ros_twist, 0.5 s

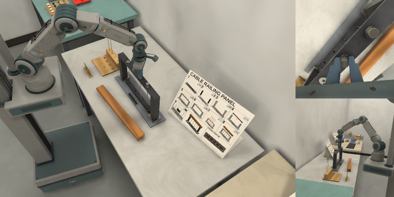R 609 -139 243, 0 0 -100, -51 -86 0, 16. Base. Camera 350 -1079 1220, 19 60 -77, 95 -31 0

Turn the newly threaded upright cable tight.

twist: {linear: {x: 0.000, y: 0.000, z: 0.000}, angular: {x: 0.00, y: 0.00, z: 0.04}}
gripper: {position: 0.028}
cmd_vel: {linear: {x: 0.000, y: 0.000}, angular: {z: 0.000}}
